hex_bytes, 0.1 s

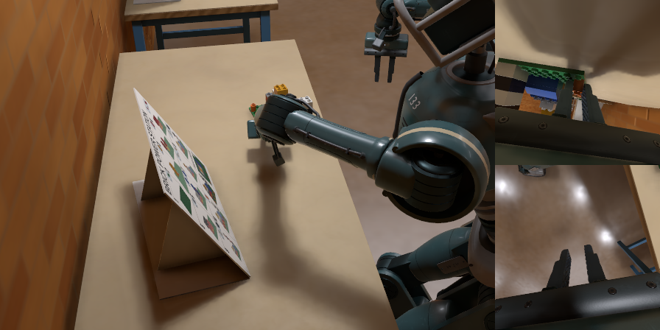R 335 848 1597, 0 100 0, -98 0 22, 23. L 15 951 1510, -1 57 82, -100 1 -2, 15. Base. Camera 977, -3 58 82, 100 4 0

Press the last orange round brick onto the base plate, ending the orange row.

800800800800800800CAA8087FE8038017B9802E4A800800800
